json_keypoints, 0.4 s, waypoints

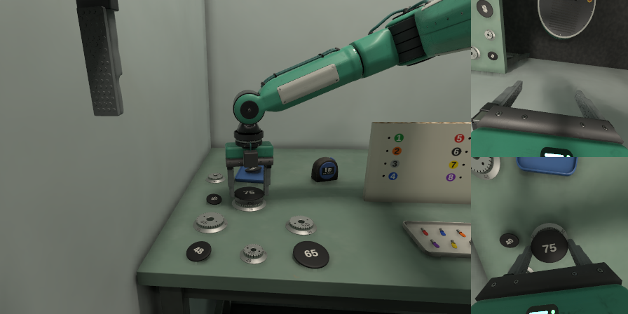R 442 -615 36, 0 0 -100, -97 -23 0, 74. L 494 -84 323, 0 0 -100, 0 100 0, 110. Camera 361 69 352, 16 -94 -31, -99 -16 -2
{"right": {"points": [442.2, -614.9, 155.9, 487.9, -604.5, 35.8, 396.3, -626.0, 36.0]}, "left": {"points": [494.4, -84.6, 443.0, 494.0, -19.4, 323.2, 494.2, -149.4, 322.9]}}

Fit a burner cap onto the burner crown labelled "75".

{"right": {"points": [443.9, -615.5, 147.4, 484.8, -606.5, 26.9, 400.8, -626.3, 27.8]}, "left": {"points": [494.1, -84.3, 443.1, 493.9, -19.2, 323.2, 494.0, -149.2, 323.0]}}
